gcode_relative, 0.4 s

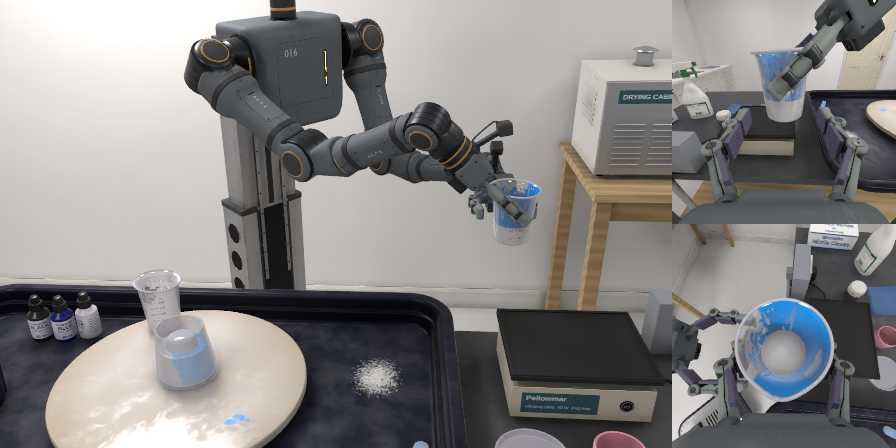R 727 19 266, 46 56 -69, 76 -65 -1, 71. L 679 54 232, 74 -67 0, -67 -74 0, 86. Camera 1354 -897 748, -71 56 -43, 63 77 -3

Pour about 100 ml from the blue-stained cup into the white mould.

T1 G91 G1 X0.3 Y-0.1 Z-0.1 A0.0 B0.0 C0.0 S68.9
T2 G91 G1 X33.4 Y-29.0 Z0.0
